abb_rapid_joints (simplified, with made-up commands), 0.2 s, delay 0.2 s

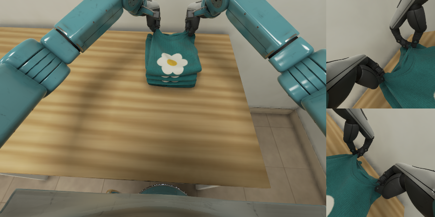R joints 82 13 -56 62 43 -63 25, 720 -75 917, 10 8 -99, 96 27 12, 0, tips 16 42 122, 21 56 125, 6 55 124. L joints 82 11 -56 58 42 -60 24, 731 65 916, 13 -8 -99, -95 29 -15, 0, tips 13 -49 120, 23 -55 125, 6 -53 124. Torso joints 230. Base. Camera 168 3 1267, 51 2 -86, 5 -100 0
T_ROB_R: MoveAbsJ [81.6,12.9,-55.9,61.7,43.0,-63.5,25.3], v10, fine, tool0;
T_ROB_R: g_MoveTo 0.0;
T_ROB_R: Set_thumb [16.2,42.4,122.2];
T_ROB_R: Set_index [20.8,56.4,125.4];
T_ROB_R: Set_middle [6.0,54.7,124.4];
T_ROB_L: MoveAbsJ [82.0,10.7,-56.1,58.1,42.0,-60.2,23.6], v10, fine, tool0;
T_ROB_L: g_MoveTo 0.0;
T_ROB_L: Set_thumb [13.2,-48.8,120.3];
T_ROB_L: Set_index [22.8,-55.2,125.4];
T_ROB_L: Set_middle [6.1,-53.0,123.9];
Set_torso [230.0];
Set_base [0.0,0.0,0.0];

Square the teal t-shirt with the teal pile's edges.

T_ROB_R: MoveAbsJ [80.8,14.1,-55.7,65.0,43.9,-66.8,26.4], v80, fine, tool0;
T_ROB_R: Set_thumb [20.5,74.4,104.0];
T_ROB_R: Set_index [19.5,29.8,111.7];
T_ROB_R: Set_middle [5.2,42.8,118.0];
T_ROB_L: MoveAbsJ [81.6,10.7,-56.2,58.6,41.6,-60.1,24.1], v10, fine, tool0;
T_ROB_L: Set_thumb [20.3,-75.9,104.0];
T_ROB_L: Set_index [18.6,-28.5,111.3];
T_ROB_L: Set_middle [5.0,-43.2,118.0];
Set_base [-0.2,0.0,0.0];
